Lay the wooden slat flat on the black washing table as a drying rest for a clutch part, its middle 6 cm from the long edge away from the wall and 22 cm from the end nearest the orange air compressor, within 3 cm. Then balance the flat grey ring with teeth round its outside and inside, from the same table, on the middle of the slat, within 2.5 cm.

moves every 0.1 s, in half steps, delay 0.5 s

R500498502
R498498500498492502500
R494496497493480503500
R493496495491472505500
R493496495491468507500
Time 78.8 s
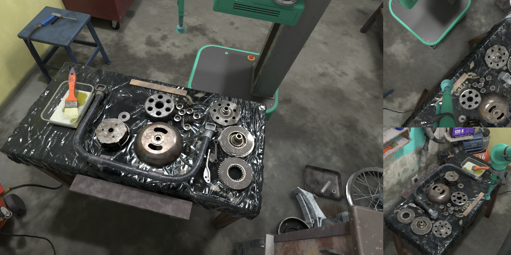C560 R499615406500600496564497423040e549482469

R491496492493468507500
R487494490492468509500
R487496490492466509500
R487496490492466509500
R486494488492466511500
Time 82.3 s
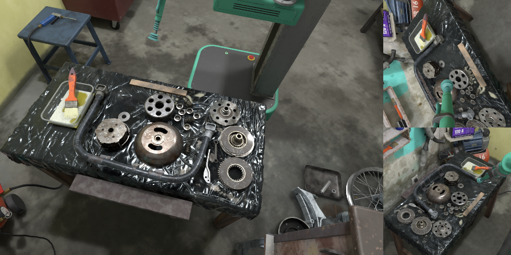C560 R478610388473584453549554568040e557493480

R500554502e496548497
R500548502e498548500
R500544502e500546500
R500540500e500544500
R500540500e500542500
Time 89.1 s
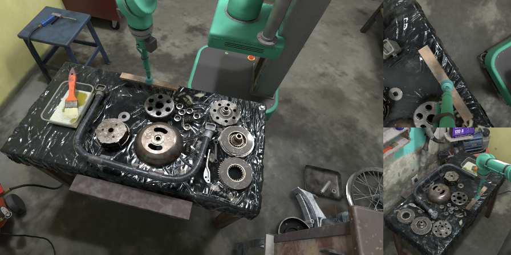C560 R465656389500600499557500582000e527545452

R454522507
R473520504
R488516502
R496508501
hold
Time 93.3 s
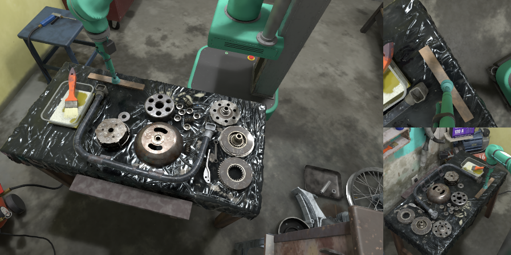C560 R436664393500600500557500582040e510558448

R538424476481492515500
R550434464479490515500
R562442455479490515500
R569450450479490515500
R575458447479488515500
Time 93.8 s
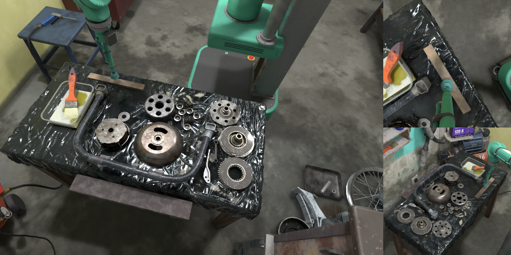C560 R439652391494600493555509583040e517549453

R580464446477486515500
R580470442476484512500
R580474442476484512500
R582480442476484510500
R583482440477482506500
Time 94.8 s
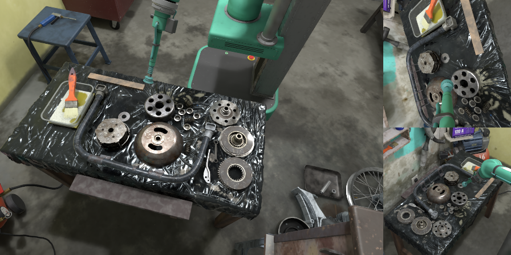C560 R479632362476583449526556579040e553535472

R585502439509480491500
R583504440516480490500
R583508440521482493500
R580510442523484496500
R578512446525484498500
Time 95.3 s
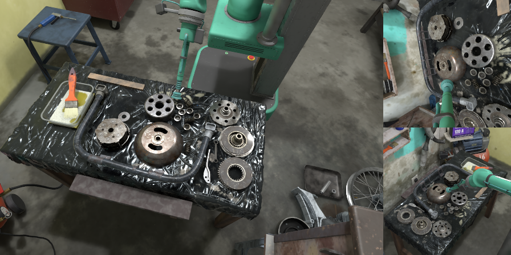C560 R502631346488578439513563577040e556536471

R573516449522486500500
R569518452522488502500
R564520456520488501500
R559524459520488501500
R555528462520490501500
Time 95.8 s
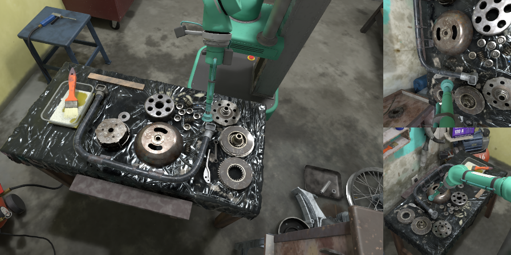C560 R525634329500589455502545589040e554536451

R550530464518492501500
R546534467516492503500
R539538472516492503500
R534538477518494503500
R525538484516494501500
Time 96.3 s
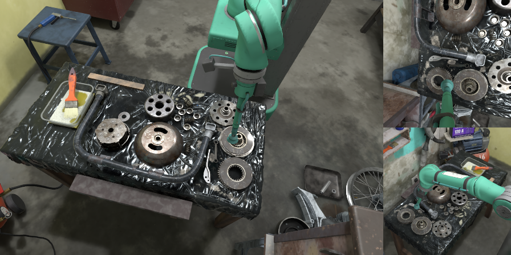C560 R542641317502597475492525597040e557544428

R516540488516494501500e506570448
R511534492512496502500
R507528497508498501500
R502512500
Re499522496
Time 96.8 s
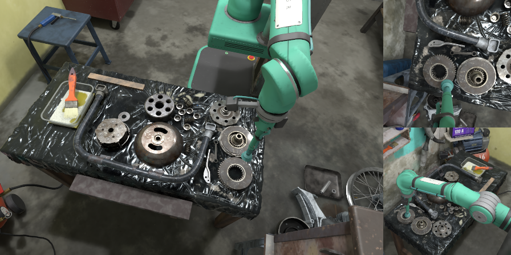C560 R552651310501600493485507599040e561559410

R498498502500500500500
hold
R500498502500500500460
R500498500
R498502498
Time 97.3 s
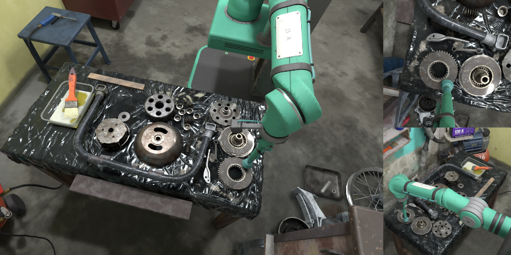C560 R554658308500600500483500598040e561569404

R496504497
R498504500
R498504500
R498506500
R498506500
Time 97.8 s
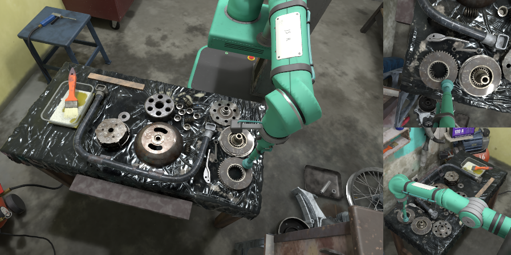C560 R554658308500600500483500598000e561570404

R498506500
R500506500
R500508502
R500506500
R500510500
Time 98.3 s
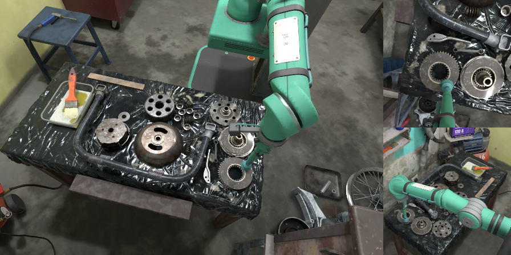C560 R554661308500600500483500598000e561572403

R500514502
R500498502
hold
hold
hold
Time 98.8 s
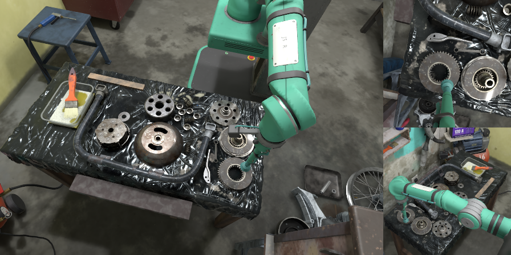C560 R554662307500600500483500598000e561573403

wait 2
R500482502
R500462502
R493430503496500499500
R489412508494500501500
R481420517490502500500
R476444522488504498500
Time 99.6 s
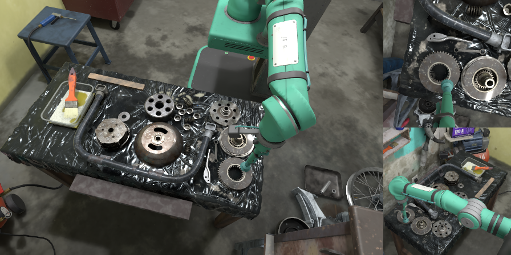C560 R554661308500600500482500598000e561572403

R473454526488506498500
R472454526486506500500
R465456531484506499500
R458460536482508499500
R455462539480508499500
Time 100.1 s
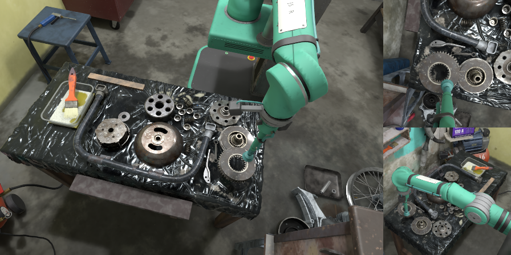C560 R550644311501600493484507598000e559557411

R452466545478510498500
R446468548478512498500
R441470551478512498500
R436472555476512498500
R434478558476514500500
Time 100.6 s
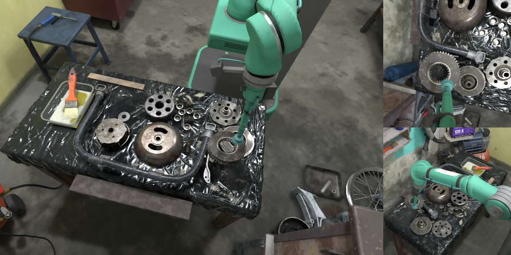C560 R540633319502597476490524597000e556542431

R429482561475516502500
R427484565473518504500
R422488568475520504500
R418492570481520507500
R418498570489520506500
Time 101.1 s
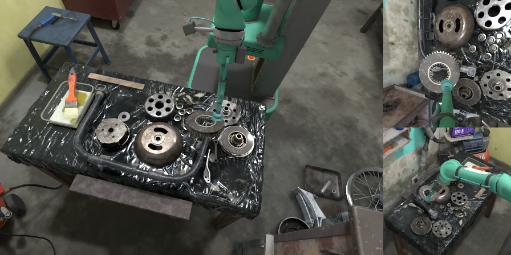C560 R523627334500589454502546589000e555533456

R418502570497522504500
R416506569508522501500
R416510567516520499500
R418514566523520496500
R418518566527520494500
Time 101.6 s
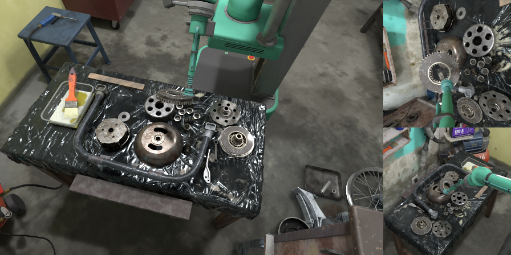C560 R502625352487577438514564576000e559532476

R416524565530520491500
R418530566531518487500
R419538562529518484500
R422546558529516484500
R431556552527514484500
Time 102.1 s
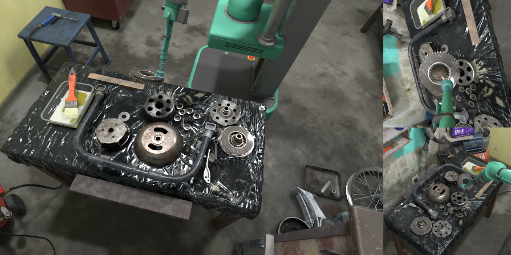C560 R479629371479586453531551580000e554529475

R438562543525512484500
R452564531525512486500
R467560519523512485500
R482548509516508490500
R491534503509502495500
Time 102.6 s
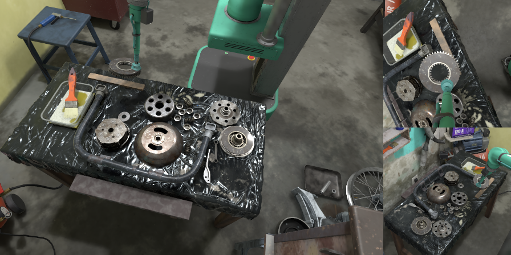C560 R458641388488598481549522584000e535533462

R498516500504500499500
Re481460483
Re485458490
Re485458490
Re486460488
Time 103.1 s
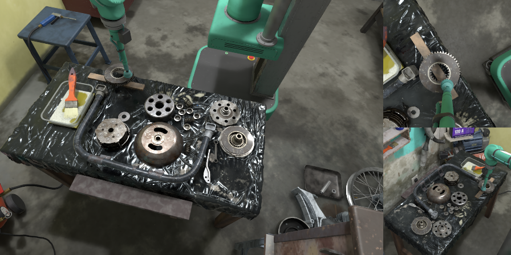C560 R450656392500600499557501582000e519545450

Re486460488
Re486460488
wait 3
R498500498
R497502495
R497504493
R497504493
R497506495
R498506500
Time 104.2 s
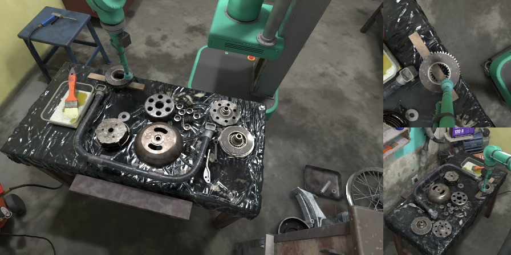C560 R450657392500600500557500582000e518545450

R498506502
R500508502
R500510500
R500496500
hold
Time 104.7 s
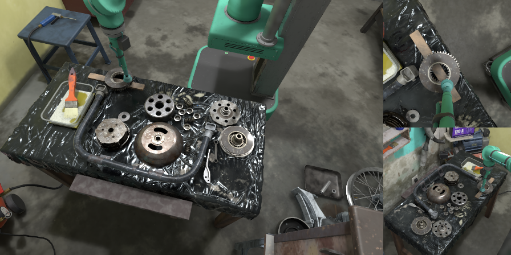C560 R449659391500600500557500582000e517547448

hold
R500498502
hold
hold
R500498500500500498530
